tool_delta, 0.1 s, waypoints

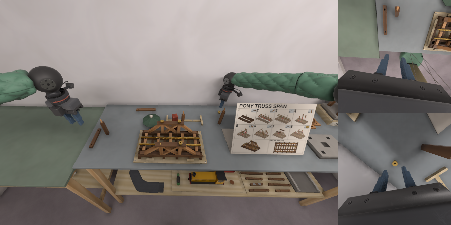R 392 634 754, 0 100 0, -52 0 -86, 38. L -414 438 404, 0 100 0, 98 0 -18, 32. Base. Head 1 43. Camera 1598, 0 69 73, 100 0 0

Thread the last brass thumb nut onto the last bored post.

R503498500500500500500 L500502498 B500500500 E499500
